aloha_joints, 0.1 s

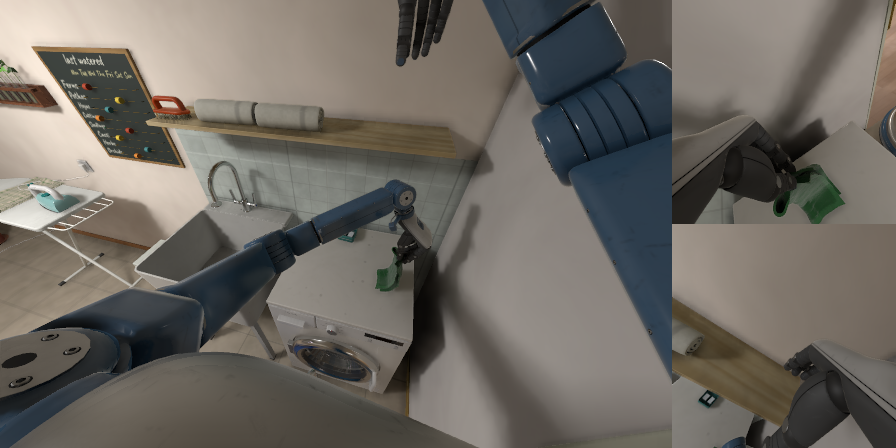R joints 102 -5 -44 58 40 -111 43, 828 101 816, 0 0 -100, 100 0 0, 136, tips 21 -16 175, 30 148 177, 6 149 178, -18 150 173, -40 147 146. L joints 55 14 -55 77 64 -83 -37, 760 -22 195, -1 23 -97, -8 97 23, 0, tips 23 -56 178, 31 -76 180, 5 -70 178, -18 -70 173, -39 -73 155. Torso joints 598. Camera 141 29 869, 70 26 -67, 34 -94 0
[0.953, 0.249, -0.962, 1.349, 1.118, -1.447, -0.653, 0.00, 0.023, -0.056, 0.178, 0.031, -0.076, 0.180, 0.005, -0.070, 0.178, -0.018, -0.070, 0.173, -0.039, -0.073, 0.155, 1.789, -0.092, -0.769, 1.019, 0.702, -1.939, 0.752, 1.00, 0.021, -0.016, 0.175, 0.030, 0.148, 0.177, 0.006, 0.149, 0.178, -0.018, 0.150, 0.173, -0.040, 0.147, 0.146, 0.598]

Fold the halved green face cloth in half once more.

[0.905, 0.294, -0.866, 1.415, 1.213, -1.389, -0.697, 0.00, 0.026, -0.094, 0.161, 0.028, -0.053, 0.170, 0.006, -0.060, 0.173, -0.018, -0.071, 0.173, -0.039, -0.073, 0.155, 1.789, -0.092, -0.769, 1.017, 0.702, -1.938, 0.751, 1.00, 0.021, -0.015, 0.175, 0.030, 0.148, 0.177, 0.006, 0.149, 0.178, -0.018, 0.150, 0.173, -0.040, 0.147, 0.146, 0.598]
